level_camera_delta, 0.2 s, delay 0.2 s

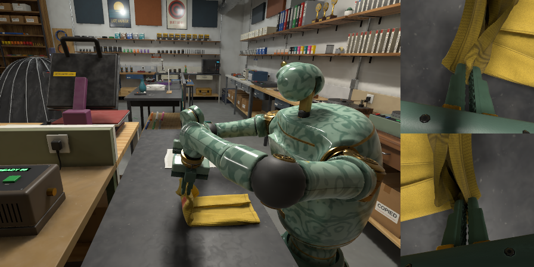R -50 417 768, -11 97 -23, -99 -14 -9, 5. L -38 417 651, -15 97 21, 99 13 7, 7. Base. Camera 1349, 1 32 95, 100 -2 0

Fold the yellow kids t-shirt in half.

R503498501500500500495 L503498499500500500501 B500500500
